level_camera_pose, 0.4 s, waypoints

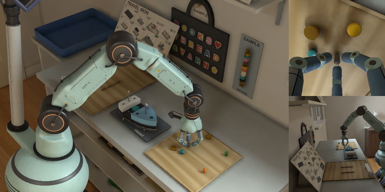R 196 1225 1231, 0 100 0, 86 0 52, 21, tips 0 -19 146, 16 9 146, -16 9 146. Base. Camera 1261, 0 62 78, 100 0 0
R549806558500600500586500552021t500500500i500500500m500500500 B500500500

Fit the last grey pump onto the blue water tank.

R549806558500600500586500552013t500504500i497498500m503498500
